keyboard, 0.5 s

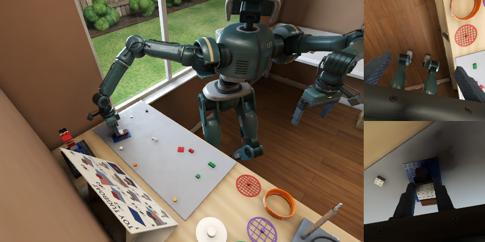R -378 748 733, 10 99 -3, -47 7 88, 31. L 433 486 518, 0 100 0, -96 0 -28, 110. Base. Camera 797, -3 68 73, 100 4 0

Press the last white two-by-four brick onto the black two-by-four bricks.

R> d4 f1 s2 i1 j2 x31
